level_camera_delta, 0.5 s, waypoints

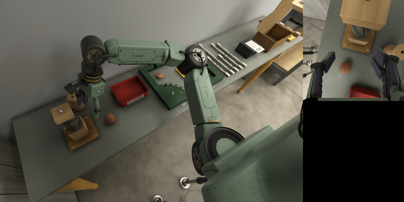R -208 531 283, -24 92 -30, -72 3 69, 82. Base. Camera 690, 7 85 53, 100 -8 0

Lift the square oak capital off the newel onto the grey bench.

R445441464481522527500 B500500500
